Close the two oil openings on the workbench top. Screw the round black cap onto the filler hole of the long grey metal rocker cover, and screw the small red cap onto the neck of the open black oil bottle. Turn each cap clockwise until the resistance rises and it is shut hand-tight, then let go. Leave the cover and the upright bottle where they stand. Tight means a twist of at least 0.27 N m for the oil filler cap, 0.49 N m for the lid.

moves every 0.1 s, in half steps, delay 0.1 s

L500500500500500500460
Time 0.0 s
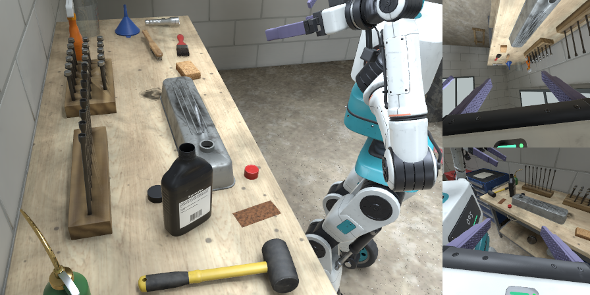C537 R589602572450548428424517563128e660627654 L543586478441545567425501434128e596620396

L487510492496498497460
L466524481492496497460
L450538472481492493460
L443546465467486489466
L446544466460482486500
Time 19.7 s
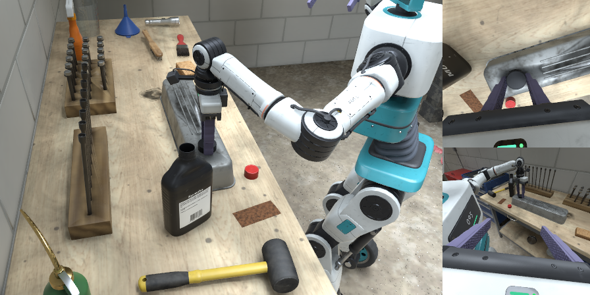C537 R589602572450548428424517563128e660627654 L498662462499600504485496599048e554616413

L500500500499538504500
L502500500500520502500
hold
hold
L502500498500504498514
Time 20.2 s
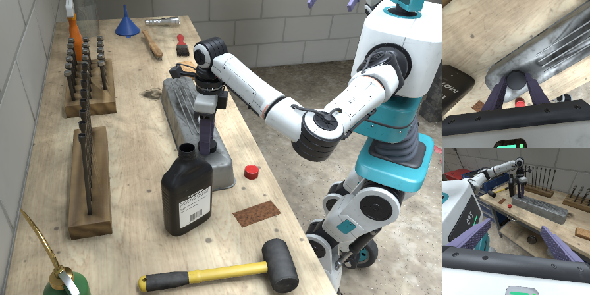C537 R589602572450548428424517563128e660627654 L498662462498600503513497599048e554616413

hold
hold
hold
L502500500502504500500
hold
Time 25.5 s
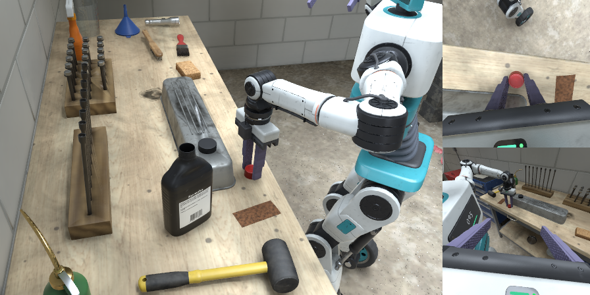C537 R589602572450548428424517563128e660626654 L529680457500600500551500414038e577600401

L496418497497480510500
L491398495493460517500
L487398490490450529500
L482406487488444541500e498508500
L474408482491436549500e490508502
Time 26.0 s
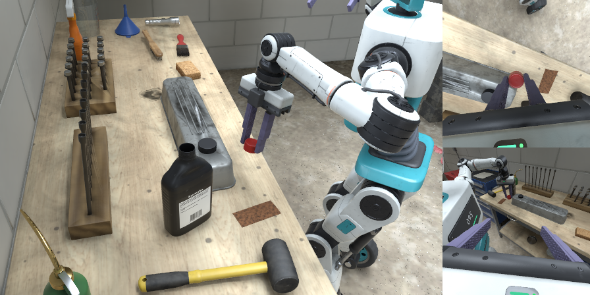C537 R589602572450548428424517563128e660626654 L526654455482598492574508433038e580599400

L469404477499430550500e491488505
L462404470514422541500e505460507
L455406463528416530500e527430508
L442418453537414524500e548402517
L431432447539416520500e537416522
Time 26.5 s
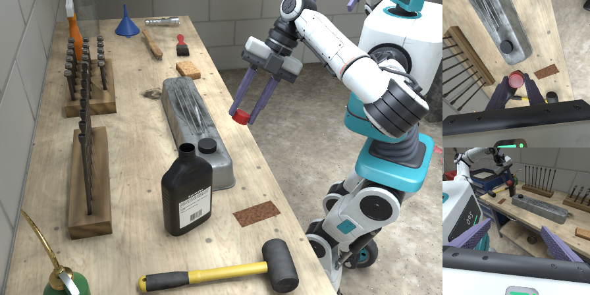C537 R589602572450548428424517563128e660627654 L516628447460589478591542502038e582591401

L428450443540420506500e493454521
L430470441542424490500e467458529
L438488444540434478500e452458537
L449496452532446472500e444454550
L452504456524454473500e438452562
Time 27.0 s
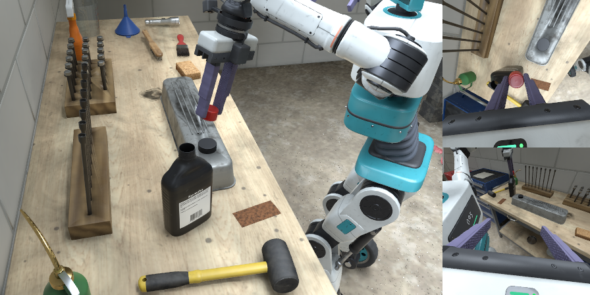C537 R589602572450548428425517563128e660626654 L499618433478597488567524570038e579574410

L452506458518460476500e425468566
L457510463511470483500
L466514469505480493500
L481510481500488498500
L493504493500496500500
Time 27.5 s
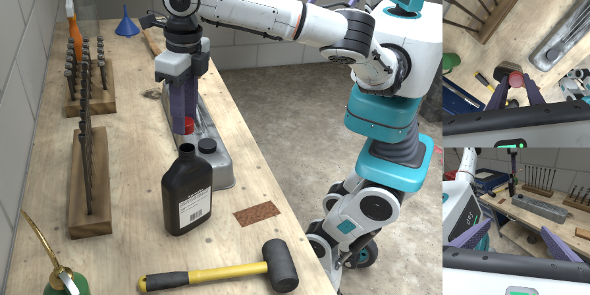C537 R589602572450548428425517563128e660627654 L487620423500600500541500591038e561568424

hold
hold
L506502487500498500500
L508504473500494500500
L511506465500492498500
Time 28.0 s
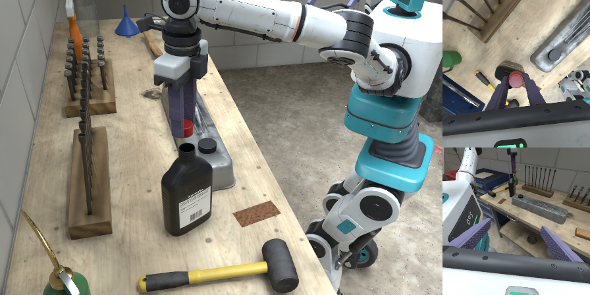C537 R589602572450548428424517563128e660627654 L487621421500600500539500592038e560569424

L512508463498490498500
L508508471498492500500
L507508483
L503508492500498500500
L500506498
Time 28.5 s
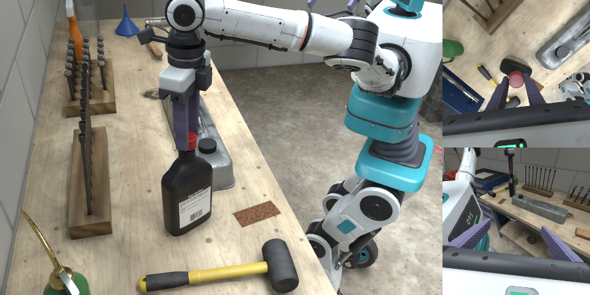C537 R589602572450548428424517563128e660627654 L489623413500600500532500595038e562571421

L500506500
L500506500
L500508500
L500510500
L500508500
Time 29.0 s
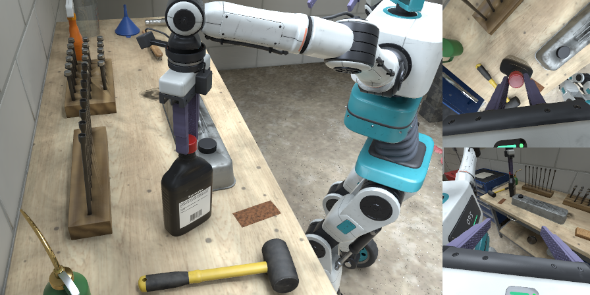C537 R589602572450548428424517563128e660627654 L489625413500600500532500595038e562571420

hold
hold
L500502500
L500508500
L500514500
L500508500
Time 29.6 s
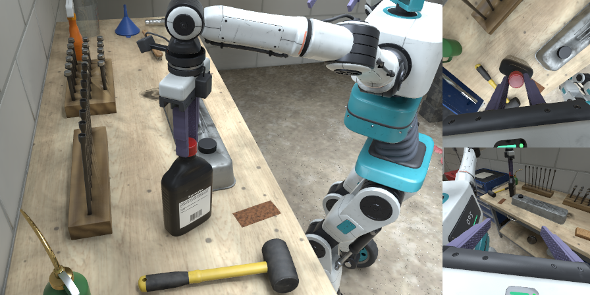C537 R589602572450548428424517563128e660627654 L489626413500600500532500595038e563572420

L500500500500506500500
L500500500500538500500
L500504502500574500500
L500504502500588500500
L500504500500588500500
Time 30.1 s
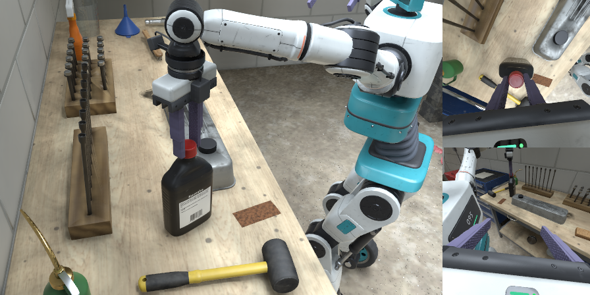C537 R589602572450548428424517563128e660627654 L489628413500600500565500576038e563574419

L502502500500588500500
L502502500500590500500
L502504500500590498500
L502506500500590498500
L502506500500590498500
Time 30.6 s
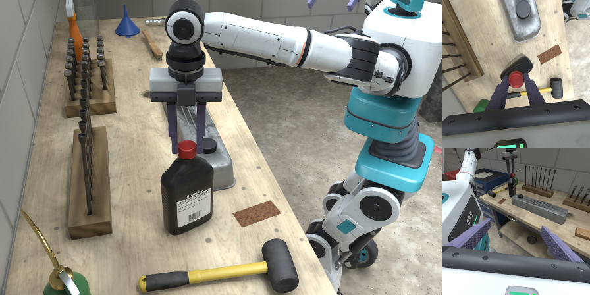C537 R589602572450548428424517563128e660627654 L489628413500600500600500508038e563576417

L502506500500590498500
L502508500500588498500
L502508500500588498500
L502508500500590498500
L502508498500590498500
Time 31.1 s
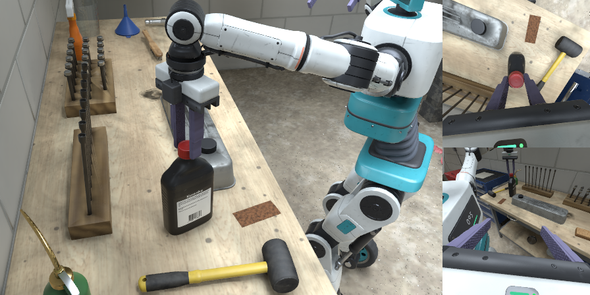C537 R589602572450548428424517563128e660627654 L489628413500600500571500430038e562579416

L502510498500590498500
L502510498500590500500
L502510498500590500500
L502510498498590498500
L502512500498590498500
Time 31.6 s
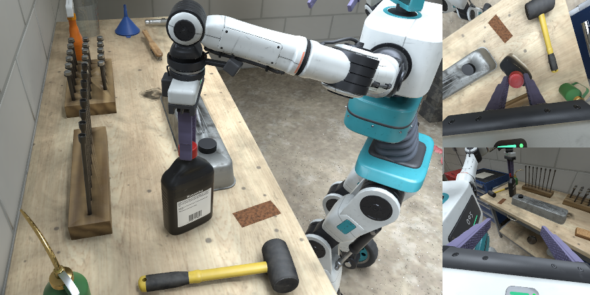C537 R589602572450548428424517563128e660627654 L489628413500600500483500401038e562581415

L502512498500588498500
L500512498500588498500
L500512498500590498500
L500512498498590498500
L502512498500588498500
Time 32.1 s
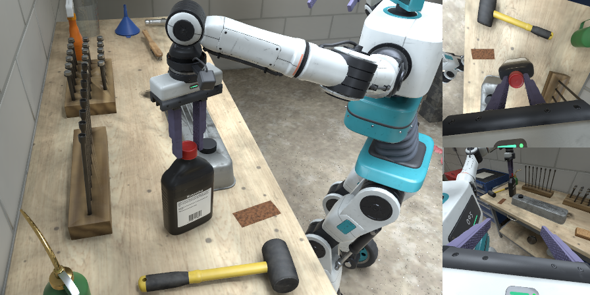C537 R589602572450548428424517563128e660627654 L489629413500600500414500449038e562582414

L500512498500558498500
L500512498500522498500
hold
hold
L498502498500500500500
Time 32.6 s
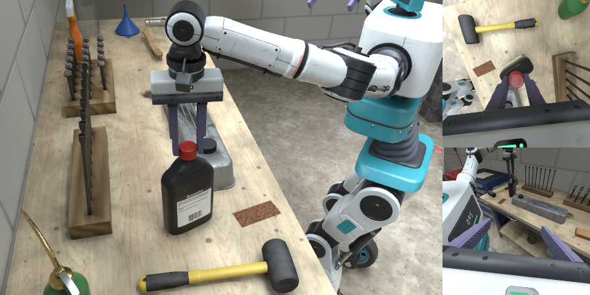C537 R589602572450548428424517563128e660627654 L489629413500600500402500482038e561583414

hold
L500502500
hold
hold
hold
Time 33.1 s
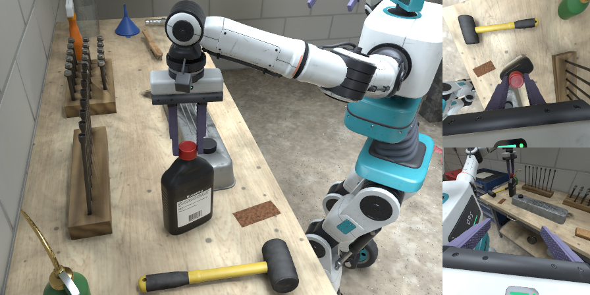C537 R589602572450548428424517563128e660627654 L489629413500600500402500482038e561583414

L500500500500500500500
hold
hold
hold
L500500500500500500510
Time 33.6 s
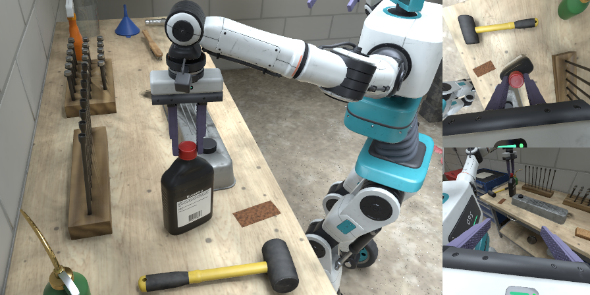C537 R589602572450548428424517563128e660627654 L489629413500600500402500482038e561583414

L500500500500500500509
hold
hold
L500494500
L500478502500498500500
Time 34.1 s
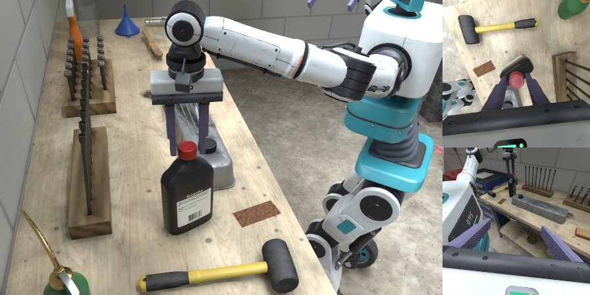C537 R589602572450548428424517563128e660627654 L489629413500600500402500482047e561583414

L500470502
L502480502
hold
hold
hold
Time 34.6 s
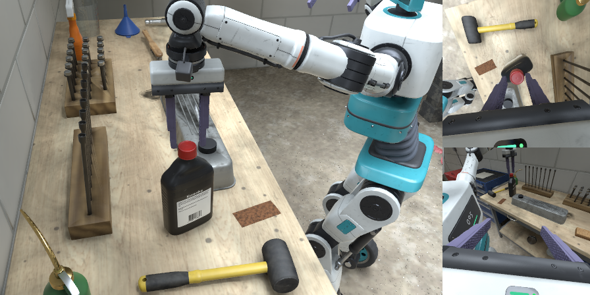C537 R589602572450548428424517563128e660627654 L490624413500600500402500481047e561580416

L500500500500500500477
hold
hold
hold
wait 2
L498502500
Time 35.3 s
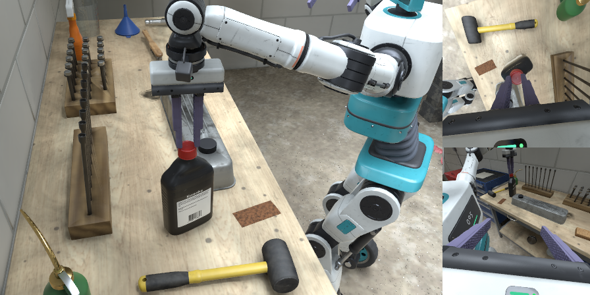C537 R589602572450548428424517563128e660627654 L490624413500600500402500481024e561580416

L498508498
L498516498
L499524496
L499534494
L497540493
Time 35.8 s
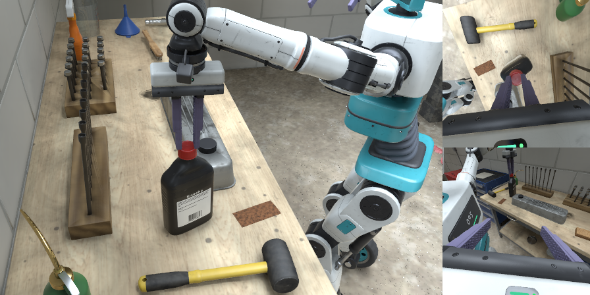C537 R589602573450547428424517563128e660626654 L489625413499600500402499481024e561580416

L497544491
L497544491501500496500
hold
hold
L497556491
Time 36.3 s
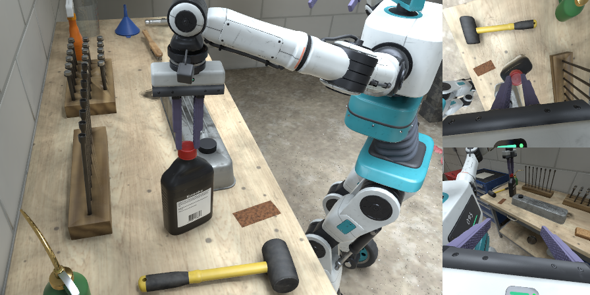C537 R589602573450547428424517563128e660627654 L489625413499600500402498481024e561581416

L496566489501508496500
L496568487501544494500
L496570487501584494500
L496570489501602494500
L496568489501598494500
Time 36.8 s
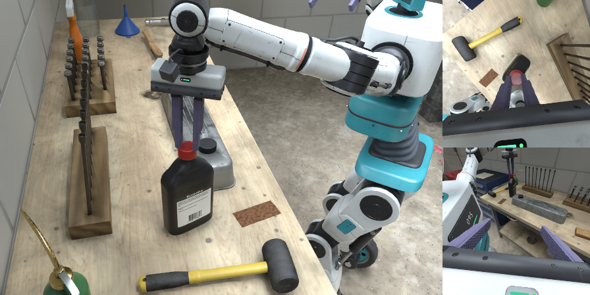C537 R590602573450547428424517563128e660627654 L489625413498600499401498515024e561581415

L498568490501560494500
L498568490501520494500
hold
L498568490501502492500
hold
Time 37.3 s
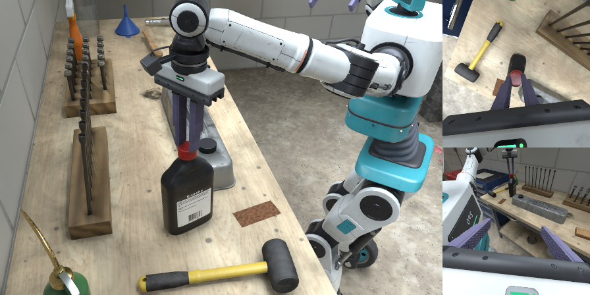C537 R590602573450547428424517563128e660627654 L489625413497600499418498557024e561582415

hold
hold
L498566490501506494500
L498566490501528494500
L498566490501546492500
L498566490501534492500
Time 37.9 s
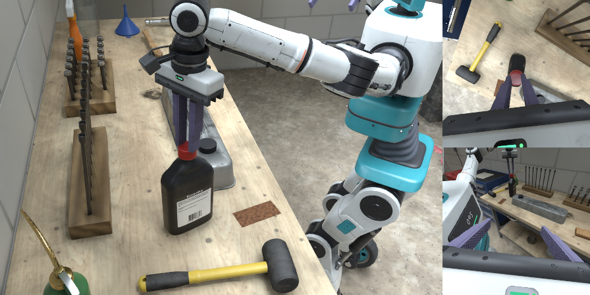C537 R590602573450547428424517563128e660627654 L489625413497600499423498564024e561582415

hold
L496566485
hold
hold
hold
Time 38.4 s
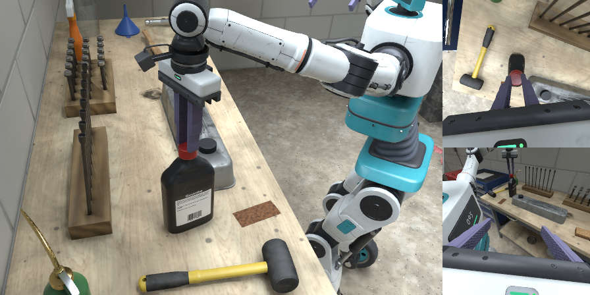C537 R590602573450547428424517563128e660627654 L489625413498600500433499574024e561582415

hold
hold
hold
hold
L496566485501506494500
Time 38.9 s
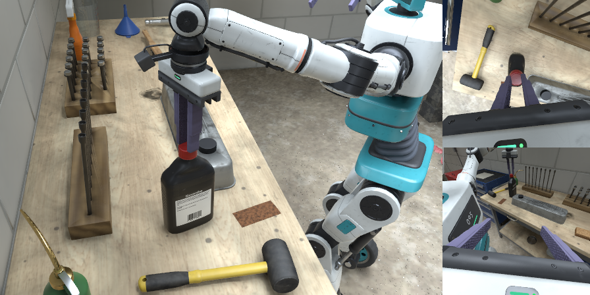C537 R590602573450547428424517563128e660627654 L489625413498600500433499574024e561582415

L496566485501518494500
L496566485499528494500
L494566485499522494500
hold
hold
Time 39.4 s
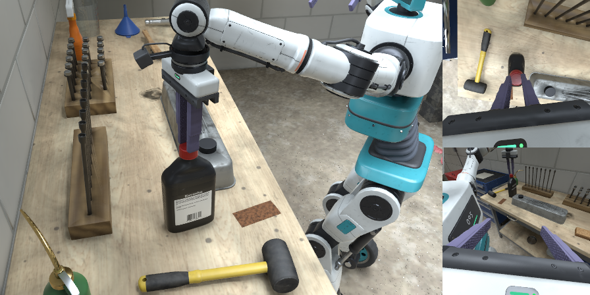C537 R590602573450547428424517563128e660627654 L490625413498600500443499582024e561582415

L493538491
L495512495
L494494497
L496478499
L500478502
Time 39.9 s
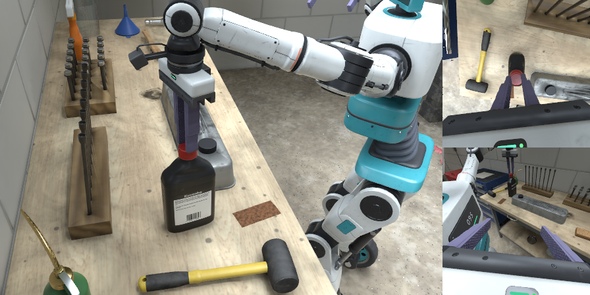C537 R589602572450548428424517563128e659627654 L489625413501600500444500583024e560580417

hold
hold
hold
hold
hold
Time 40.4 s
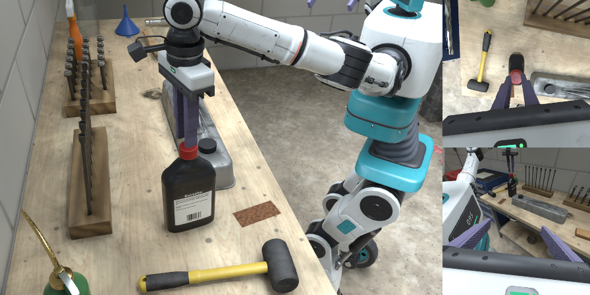C537 R589602572450548428424517563128e660626654 L489622413500600500445501583024e560579418

L517486509497496508540e526516472
L534470517493490517540e552524451
L536468517491484523540e561516455
L530478517490480525540e564506463
L526484516490478529530e573494470
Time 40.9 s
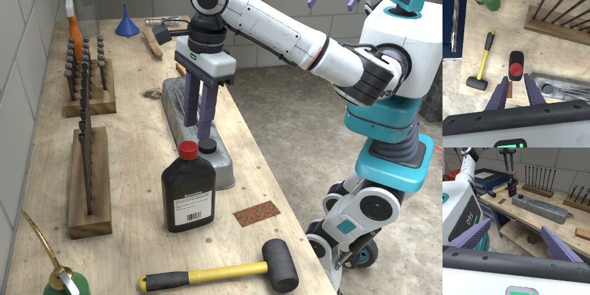C537 R589602572450548428424517563128e660626654 L495617416489599494439498579050e569582410

L530482515491474535500e590478477
L538480518492470539500e596484480
L541482520494470540500
L539484522497474536500
L539486522502478527500
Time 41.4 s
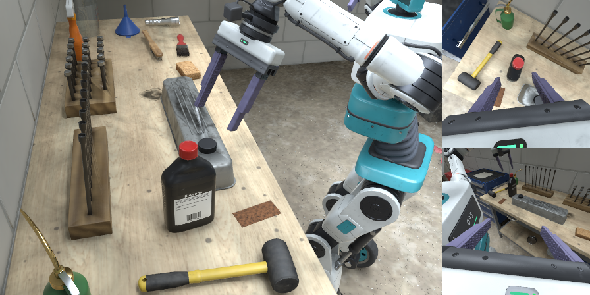C537 R589602572450548428424517563128e659627654 L504611421459589478424480562080e593580403

L537490520504484517500
L523496511503492509500
hold
L500500500
L500500500500500498500
